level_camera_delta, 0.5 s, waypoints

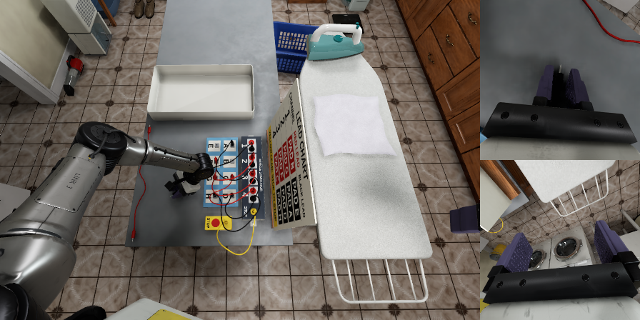R 417 373 19, 0 100 0, 96 0 -30, 94. L -250 828 187, -67 63 -39, -50 0 87, 22. Head 17 69. Camera 850, 0 93 36, 100 0 0

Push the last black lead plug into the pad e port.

R500500500 L500501500500500500478 E501500
